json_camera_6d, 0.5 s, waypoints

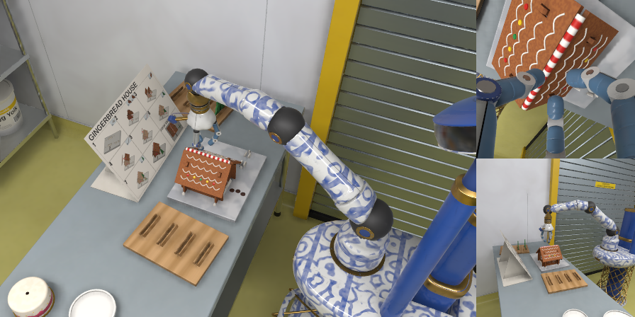R -113 -53 1519, 2 68 74, 38 -69 62, 25, tips 0 -21 147, 18 10 146, -18 10 146. Base. Camera 1313, 3 -67 -74
{"arm": {"position": [-0.113, -0.053, 1.519], "rotation": [-0.925, -0.266, 0.272, 0.380, -0.686, 0.621], "gripper": 0.025, "thumb": [0.000, -0.021, 0.147], "index": [0.018, 0.010, 0.146], "middle": [-0.018, 0.010, 0.146]}, "base": [0.000, 0.000, 0.000]}

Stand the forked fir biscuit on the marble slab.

{"arm": {"position": [-0.112, -0.055, 1.516], "rotation": [-0.925, -0.265, 0.274, 0.380, -0.685, 0.621], "gripper": 0.025, "thumb": [0.000, -0.021, 0.147], "index": [0.018, 0.010, 0.146], "middle": [-0.018, 0.010, 0.146]}, "base": [0.000, -0.001, 0.000]}
